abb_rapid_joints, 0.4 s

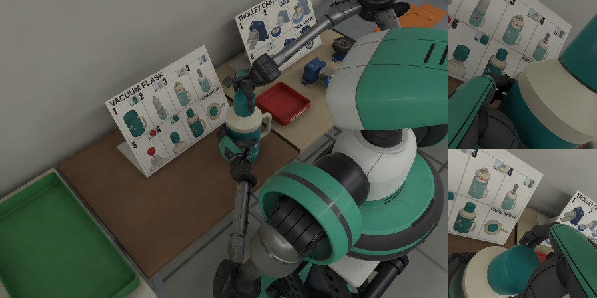R joints 120 32 -121 117 -112 77 -69, 461 -96 269, -1 -1 -100, 92 -40 0, 82, tips 15 -2 124, 24 95 125, 6 95 125, -10 40 66, -22 39 59. L joints 12 24 -51 102 -26 -23 128, 454 -75 120, 28 -89 -36, -95 -30 -2, 96, tips 14 12 123, 21 -110 121, 4 -108 125, -12 -105 122, -28 -104 103. Torso joints 355. Base. Camera -136 557 1130, 45 -42 -78, -70 -72 -2
T_ROB_R: MoveAbsJ [120.1,31.7,-121.2,117.0,-111.6,76.8,-69.1], vmax, fine, tool0;
T_ROB_R: g_MoveTo 81.7;
T_ROB_R: Set_thumb [15.2,-1.7,124.4];
T_ROB_R: Set_index [23.8,94.9,125.4];
T_ROB_R: Set_middle [6.5,95.1,125.3];
T_ROB_R: Set_ring [-9.7,40.2,65.7];
T_ROB_R: Set_little [-21.5,39.4,59.5];
T_ROB_L: MoveAbsJ [11.8,24.4,-51.5,101.8,-25.9,-23.1,127.7], vmax, fine, tool0;
T_ROB_L: g_MoveTo 96.0;
T_ROB_L: Set_thumb [14.4,12.4,122.8];
T_ROB_L: Set_index [20.7,-109.7,121.3];
T_ROB_L: Set_middle [4.0,-108.4,124.7];
T_ROB_L: Set_ring [-12.3,-104.7,121.7];
T_ROB_L: Set_little [-28.3,-103.8,102.6];
Set_torso [354.7];
Set_base [0.0,0.0,0.0];

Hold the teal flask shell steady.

T_ROB_R: MoveAbsJ [120.2,32.6,-121.3,117.7,-112.5,75.7,-70.3], vmax, fine, tool0;
T_ROB_R: g_MoveTo 78.5;
T_ROB_R: Set_thumb [15.2,1.4,124.4];
T_ROB_R: Set_index [23.8,91.9,125.4];
T_ROB_R: Set_middle [6.5,92.1,125.3];
T_ROB_R: Set_ring [-9.9,39.9,65.0];
T_ROB_R: Set_little [-21.4,39.6,58.8];
T_ROB_L: MoveAbsJ [11.9,24.4,-51.6,101.8,-25.6,-23.3,127.7], vmax, fine, tool0;
T_ROB_L: g_MoveTo 91.4;
T_ROB_L: Set_thumb [14.4,-12.6,126.7];
T_ROB_L: Set_index [20.7,-99.7,124.3];
T_ROB_L: Set_middle [4.6,-96.1,126.2];
T_ROB_L: Set_ring [-12.3,-97.7,123.7];
T_ROB_L: Set_little [-28.2,-104.0,102.6];
